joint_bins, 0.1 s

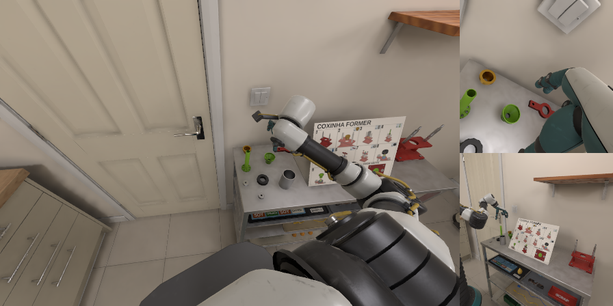R joints 1 58 130 31 -92 56, 413 -412 248, 0 -2 -100, 88 -48 2, 96, tips 15 -12 123, 24 105 124, 6 106 125, -10 40 66, -21 39 59. Torso joints 447. Base. Head -27 48. Camera 61 -42 698, 60 -30 -74, -45 -89 0

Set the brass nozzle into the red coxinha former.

130 120 129 120 121 129 255 128 128 128 128 128 128 128 128 128 128 128 128 128 128 128 128 128 128 128 128 128
